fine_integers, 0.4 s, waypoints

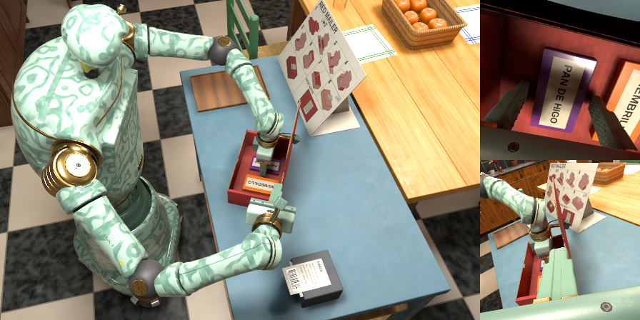R 598 -192 272, 15 95 -27, 99 -16 0, 0. L 564 61 24, -1 0 -100, -16 -99 0, 73. Base. Camera 558 -774 1213, -6 58 -82, 100 9 -1
59778,-19163,27182,-15460,-13086,-11641,0,56406,6069,2424,31314,-2494,-107,7330,0,0,0

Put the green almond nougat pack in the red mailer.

59775,-19115,27231,-15458,-13080,-11638,0,56477,6108,3817,31349,-2301,-114,7331,-8,27,-1
